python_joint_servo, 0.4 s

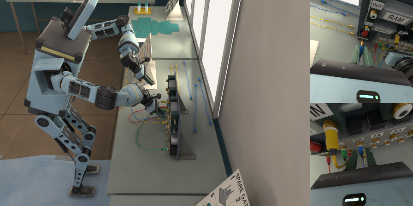R joints 115 36 -118 100 41 -54 89, 618 -195 109, 65 -1 -76, -1 -100 1, 26. L joints 128 7 -110 100 62 -74 101, 550 -27 232, 65 0 -76, 0 -100 0, 12. Torso joints 446. Base. Camera 546 -1534 1218, 2 80 -61, 100 -1 1
right.servo_j([2.009, 0.633, -2.060, 1.753, 0.721, -0.947, 1.557])
right.gripper.move(0.026)
left.servo_j([2.238, 0.117, -1.912, 1.738, 1.074, -1.294, 1.767])
left.gripper.move(0.012)
torso.move(0.446)
base.move(0.000, 0.000, 0.000)

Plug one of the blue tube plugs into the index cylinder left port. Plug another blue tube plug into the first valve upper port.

right.servo_j([2.068, 0.693, -2.038, 1.894, 0.744, -1.031, 1.564])
left.servo_j([2.217, 0.064, -1.903, 1.676, 1.075, -1.297, 1.758])
left.gripper.move(0.000)
